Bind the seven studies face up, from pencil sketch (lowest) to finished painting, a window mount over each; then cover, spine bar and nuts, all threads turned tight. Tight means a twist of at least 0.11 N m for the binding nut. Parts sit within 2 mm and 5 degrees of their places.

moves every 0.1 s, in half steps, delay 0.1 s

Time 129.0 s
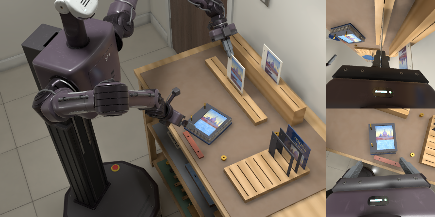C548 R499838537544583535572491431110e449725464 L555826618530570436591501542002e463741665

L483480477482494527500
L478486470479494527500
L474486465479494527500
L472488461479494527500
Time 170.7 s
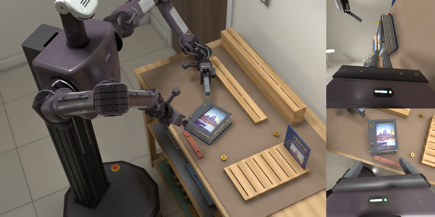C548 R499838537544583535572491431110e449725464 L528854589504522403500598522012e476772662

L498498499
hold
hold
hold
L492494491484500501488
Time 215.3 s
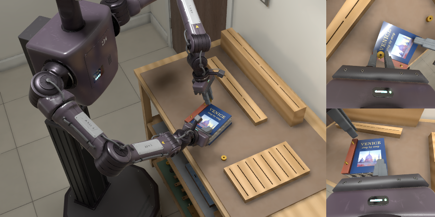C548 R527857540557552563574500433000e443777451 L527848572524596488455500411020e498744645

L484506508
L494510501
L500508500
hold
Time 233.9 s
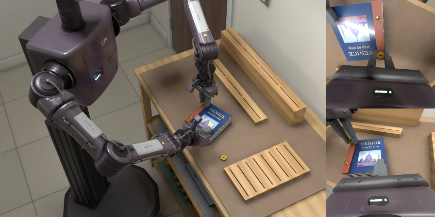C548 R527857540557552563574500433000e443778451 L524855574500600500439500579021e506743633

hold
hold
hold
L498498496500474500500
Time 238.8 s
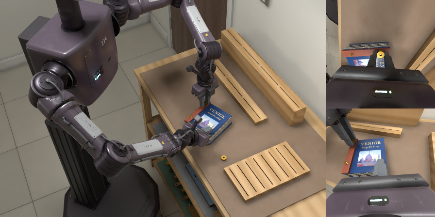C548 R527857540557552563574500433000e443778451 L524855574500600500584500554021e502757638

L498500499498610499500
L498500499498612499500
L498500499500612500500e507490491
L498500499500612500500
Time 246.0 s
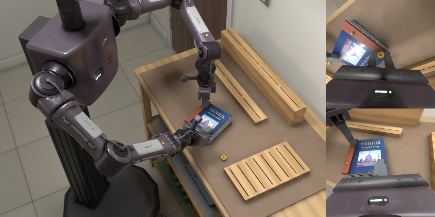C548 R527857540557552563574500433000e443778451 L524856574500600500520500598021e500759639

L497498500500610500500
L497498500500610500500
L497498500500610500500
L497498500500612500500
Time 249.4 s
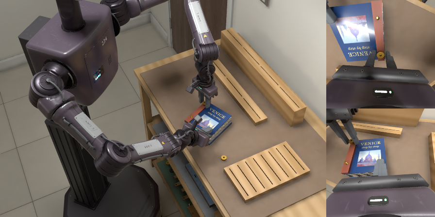C548 R527857540558552563574500433000e443778451 L524856574500600500439500579028e506743632

L500500500500456500500
L498498499500418500500
L498498499500400500500
L497498500500398500500
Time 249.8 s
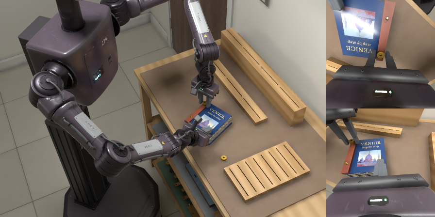C548 R527857540558552563574500433000e443778451 L524856574500600500417500555028e506745633

L497498500500398500500e499510502
L498498499500396500500
L498498499501396498500
L498498499501398498500
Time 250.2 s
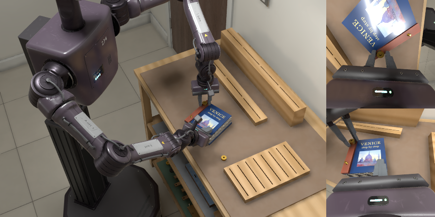C548 R527857540558552563574500433000e443778451 L524856574499600500402499480028e505747634

L497500500500398500500e500506500
L497500500500396500500
L498498499500396500500
L498498499500398500500
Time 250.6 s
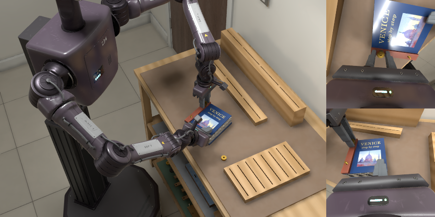C548 R527857540557552563574500433000e443778451 L524856574500600500445500417028e504749635

L498498499500398500500
L498498499501396498500
L497498500501396498500
L496498499500398500500e501506496
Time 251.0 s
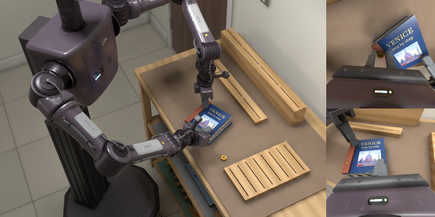C548 R527857540557552563574500433000e443778451 L524856574500600500520500402028e503752637

L498498499500398500500
L498500499500398500500
L497500500500396500500
L497498500500404500500
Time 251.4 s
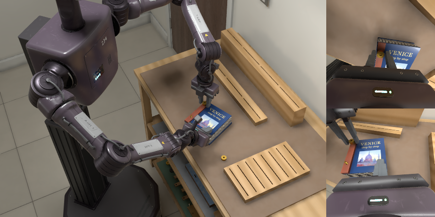C548 R527857540558552563574500433000e443778451 L524856574500600500583500445028e502754637

L498498499500440500500
hold
hold
hold
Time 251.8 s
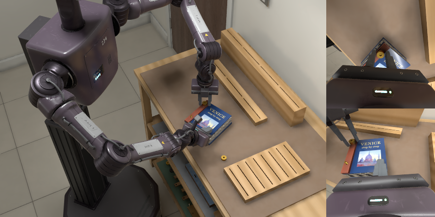C548 R527857540557552563574500433000e443778451 L524856574500600500599500488028e502756638

L496498499500500500495
hold
L498498499
hold
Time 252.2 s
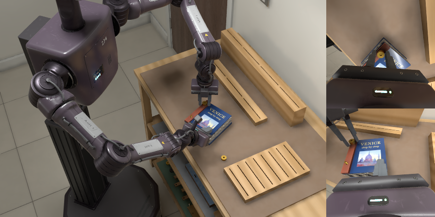C548 R527857540558552563574500433000e443778451 L524856574500600500599500488023e502756638

L498498499500500500495
hold
hold
hold
L497498500500526500495e506492492
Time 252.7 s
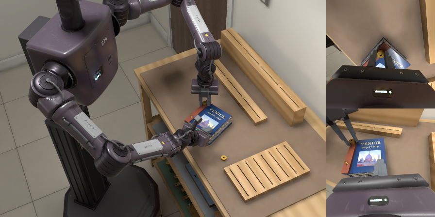C548 R527857540558552563574500433000e443778451 L524856574500600500599500488021e502756638

L497498500500570500500
L497498500501600498500
L498498499500610500500
L498498499500612500500
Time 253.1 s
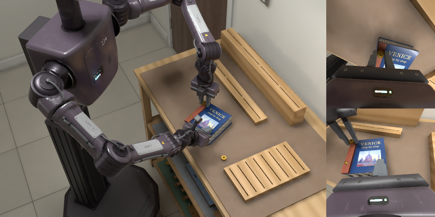C548 R527857540558552563574500433000e443778451 L524856574500600500578500437021e502754637

L498498499500610500500e509488489
L498498499500610500500
L498498499498612499500
L498498499498612499500
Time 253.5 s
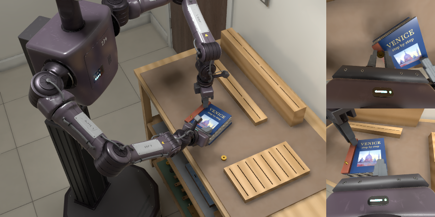C548 R527857540557552563574500433000e443778451 L524856574500600500505500400021e503752636

L498498499500610500500e507486491
L498498499500610500500
L498498499500612500500
L498498499498612499500
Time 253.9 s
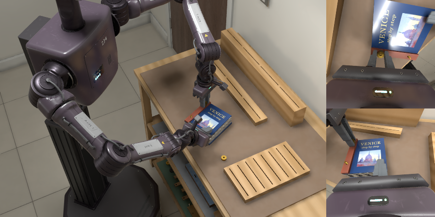C548 R527857540557552563574500433000e443778451 L524856574500600500428500430021e504750635

L498498499500610500500e507482491
L498498499500610500500
L498498499500610500500
L497498500500610500500
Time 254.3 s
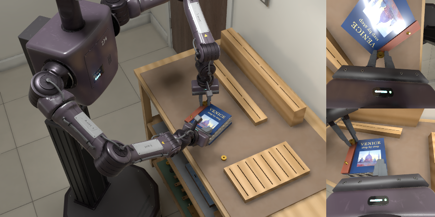C548 R527857540558552563574500433000e443778451 L524856574500600500400500507021e505747634

L497498500500612500500
L497498500500588500505e505486486
L497498500500542500505
L498498499500512500500
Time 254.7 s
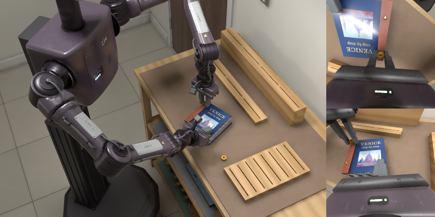C548 R527857540557552563574500433000e443778451 L524856574500600500428500569021e506744632

hold
hold
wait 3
L496498499500528500500
L496498499500548500500
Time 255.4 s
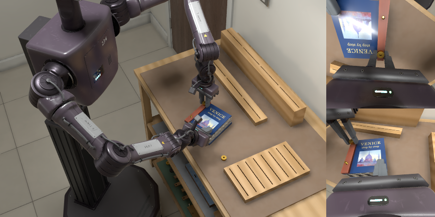C548 R527857540557552563574500433000e443778451 L524856574500600500429500570021e506744632

L497498500500536500500
hold
hold
hold
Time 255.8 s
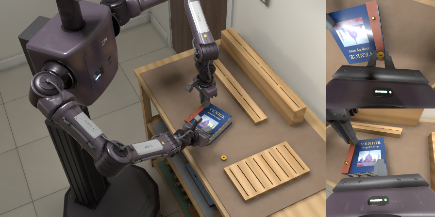C548 R527857540557552563574500433000e443778451 L524856574500600500447500585021e506743632

R494472495 L498498499500500500515
R491444485 L498496499
R482436458 L497478500
R466452426e461454439 L497458500
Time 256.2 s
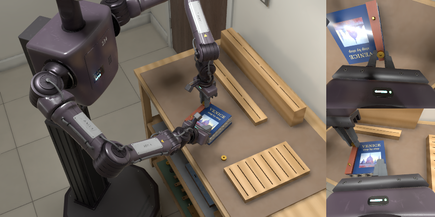C548 R527851538557553563574500433000e442774448 L524856574500600500447500585023e506743632

R458462407e448454437 L497454498
R455470404e441458442 L497464490501494498500
R457472406 L508486461503460500500
R458474404 L516506427502426501500
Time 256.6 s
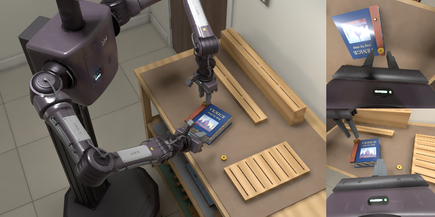C548 R519843520557553562574500432000e431764434 L524848574500600500446500584036e505740634

R459476403 L521516410500410500500
R458476404 L521516408498406499500
R457472406 L519514411500406500500e523526414
R456472407 L517512412500408500500
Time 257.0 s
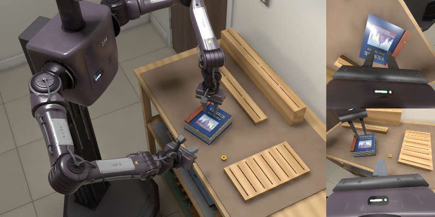C548 R510837498557553563574500432000e414757424 L529850556500600500407500536036e512744618

R456474407 L519512411500408497500
R457474406 L520514412500406497500
R460474405 L522516413498406499500
R460474408e447478497 L522516413500406500500
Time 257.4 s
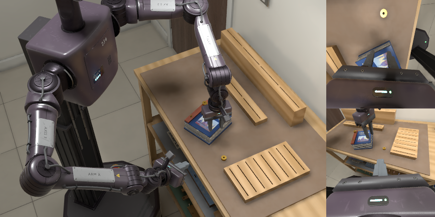C548 R500831477557553563574500433000e397751420 L533853536500600500406500466036e514751599

R464478419500500500500e456480501 L519516416500408500500
R470480434 L519516424500408497500
R483488464 L515524445500406497500
L507528468498414499500
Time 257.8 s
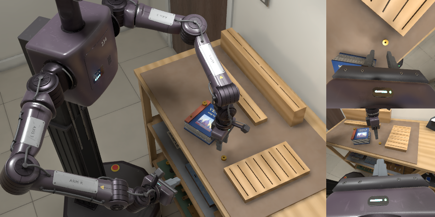C548 R492827459558552563574500432000e385747420 L538857516500600500451500413036e511760579

L504518488498446499500
hold
hold
L498498503
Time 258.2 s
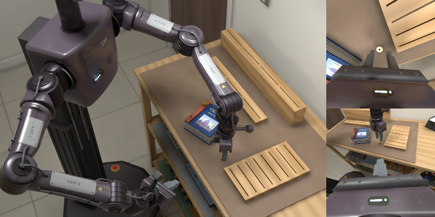C548 R492826457557553563574500432000e385747420 L539862512500600500491500400036e508764573

L498498503500500500500
hold
L498514503
L498540506
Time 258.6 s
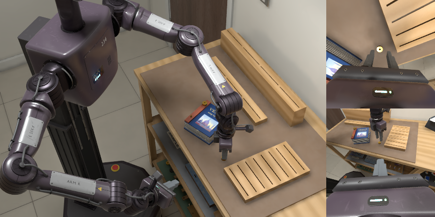C548 R492826457557553563574500432000e385747420 L539861512500600500491500400036e508764573

L497546508
L496528505
L498512503
L498512503
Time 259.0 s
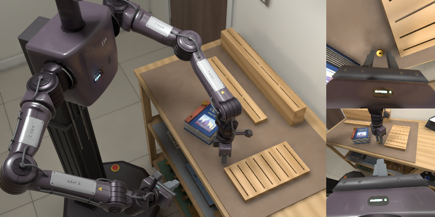C548 R492826457557553563574500432000e385747420 L539869512500600500491500400036e506768570

R498498503 L499510504
hold
hold
hold
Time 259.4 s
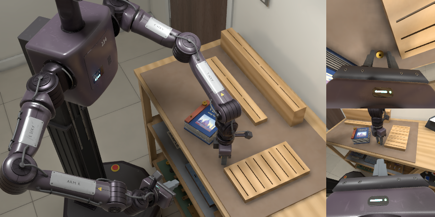C548 R492826457557553563574500432000e385747420 L539872512500600500491500400036e505770569

hold
L496498505
L497498508
hold
L498496506
hold
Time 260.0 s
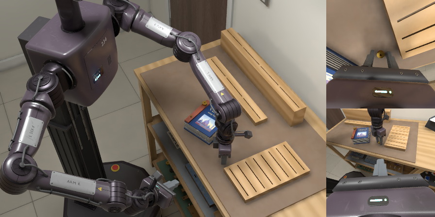C548 R492826457557553563574500432000e385747420 L539872513500600500491500400036e505770570

hold
L498498503500500500495
hold
hold
L498498503500500500495
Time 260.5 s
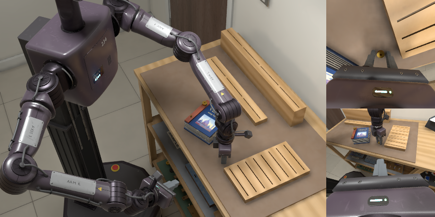C548 R492826457557553563574500432000e385747420 L539871513500600500491500400031e505769570

hold
L496498505500500500495
hold
L499498504500500500495
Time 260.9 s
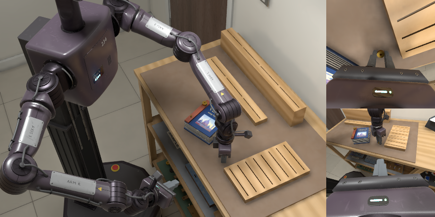C548 R492826457557553563574500432000e385747420 L539871513500600500491500400022e505769570

hold
hold
R499498504
R509504525 L498484503498500499495
R520512553 L498462503498498499500
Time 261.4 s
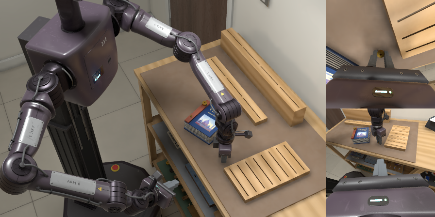C548 R492826458557553563574500432000e385747420 L539871513500600501491501400020e505769570

R530518576 L493438512500468500500
R537522589 L486420522500430500500
R538524595 L470434545500412500500e522488570
R538524595e577520509 L453460570499408502500e522484583
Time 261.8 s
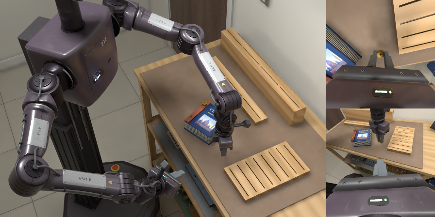C548 R498830472557553563574500433000e394750420 L538859514501600500517500401020e509765579

R538524595 L443478583499406502500e518468588
R538524595 L438484586500406503500e512460583
R537524592 L438486586500406503500e502476582
R537524592 L438486586500406503500e496478580
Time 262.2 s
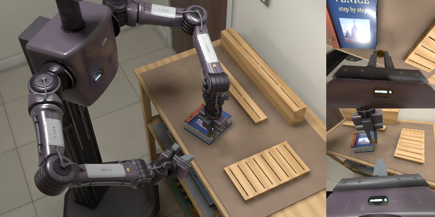C548 R507836493557553563574500433000e410755423 L527852531501600500577499436020e513759599

R537524592 L441484586502406501500e491478577
R537524592 L441484583502406501500e486480573
R537524592 L449488569500406503500e483492565
R536524591 L462490552499410502500e482500549
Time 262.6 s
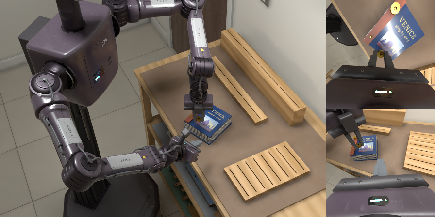C548 R516842513557553563574500433000e426762431 L514849549501600500600499502020e511754618

R537522589 L477500530502440501500
R535524588 L491508508502476501500
R527536566 L498510499
R515548539 L498506499
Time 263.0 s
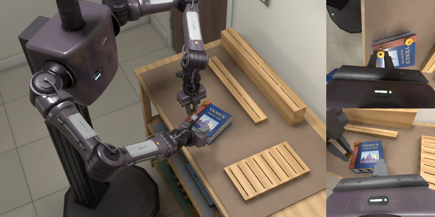C548 R525848534557553563574500433000e440770444 L509849557500600500589500546020e509755625

R503542515
R496524502
R497512498
R496510499
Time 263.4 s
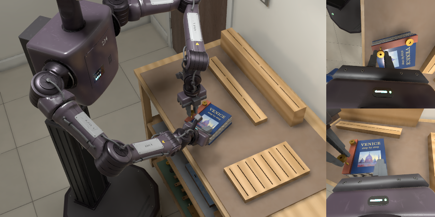C548 R527856539557553563574500432000e443777451 L510850557499600500589500546020e509755625

R498506499
hold
hold
hold
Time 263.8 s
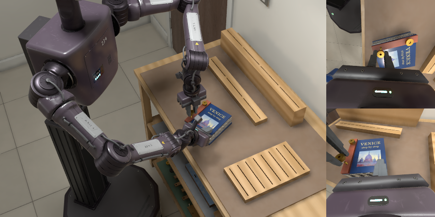C548 R527857540558552563574500433000e443777451 L509850557500600500589500546020e508755625

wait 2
L498498496
L496500495
hold
L498498499
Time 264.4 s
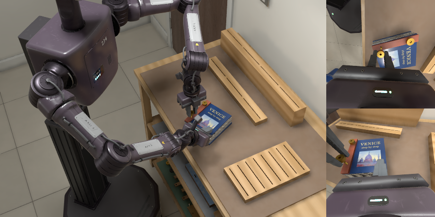C548 R528857540558552563574500433000e443777451 L509850556499600500589500545020e509755624

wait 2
L498502503
L494508508
L494510508
L495510506
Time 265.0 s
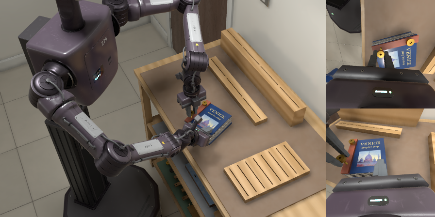C548 R528857540558552563574500433000e443777451 L509851557500600500589500546020e508756625

L496510505
R495506496 L497508500
L498508499
L498508499
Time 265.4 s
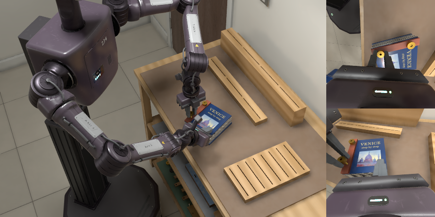C548 R527857540558552563574500433000e443777451 L509853558499600500589500545020e508757626

L498506499
hold
hold
hold
